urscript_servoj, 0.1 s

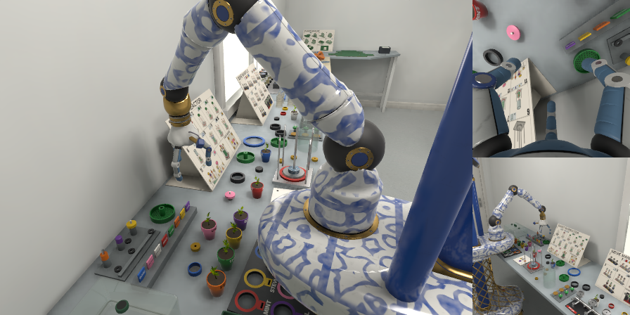R joints -18 37 -33 103 19 46 -59, 521 -75 161, 0 -9 -100, 80 59 -5, 106, tips 0 -61 147, 53 31 147, -53 31 147. Torso joints 592. Base. Camera 47 539 602, 39 -78 -48, -90 -44 -2
servoj([-0.3186, 0.6384, -0.5717, 1.8008, 0.3399, 0.7963, -1.0326])
rq_move(64)
set_thumb([0.000, -0.061, 0.147])
set_index([0.053, 0.031, 0.147])
set_middle([-0.053, 0.031, 0.147])
set_torso([0.592])
set_base([0.000, 0.000, 0.0000])

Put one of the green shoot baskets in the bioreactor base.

servoj([-0.2430, 0.7424, -0.4273, 1.6753, 0.3637, 0.7981, -1.2450])
